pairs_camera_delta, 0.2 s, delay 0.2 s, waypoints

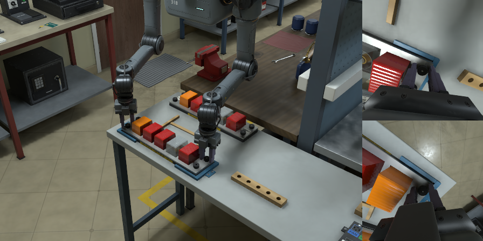R -241 18 1957, 1 83 56, -100 4 -4, 32. L 105 150 1756, 2 83 56, 87 26 -42, 32. Base. Camera 1154, -1 -83 -56

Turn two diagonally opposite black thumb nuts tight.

R: position x=+0 y=+0 z=+0 rotation rx=-0.6 ry=-41.8 rz=-28.4 | L: position x=+0 y=+0 z=+0 rotation rx=-1.0 ry=-41.9 rz=-28.2 | base forward=+0 left=+0 turn_left=+0.0
